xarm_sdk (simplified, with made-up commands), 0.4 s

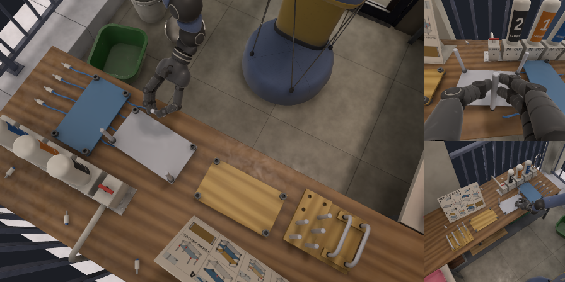R 891 -253 163, 81 -8 -58, -10 -99 -1, 6, tips 0 -14 175, 15 15 177, -15 15 178. Base. Camera 1143 88 1112, -25 -14 -96, -48 88 0
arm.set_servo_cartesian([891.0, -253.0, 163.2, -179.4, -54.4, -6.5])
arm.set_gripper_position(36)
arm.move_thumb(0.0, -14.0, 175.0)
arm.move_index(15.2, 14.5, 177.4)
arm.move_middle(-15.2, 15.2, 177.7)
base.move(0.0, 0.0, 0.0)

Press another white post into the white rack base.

arm.set_servo_cartesian([887.4, -335.4, 156.9, -178.9, -67.8, -12.3])
arm.set_gripper_position(0)
arm.move_thumb(0.0, 14.0, 160.0)
arm.move_index(15.2, -9.3, 165.6)
arm.move_middle(-15.2, -9.6, 165.8)
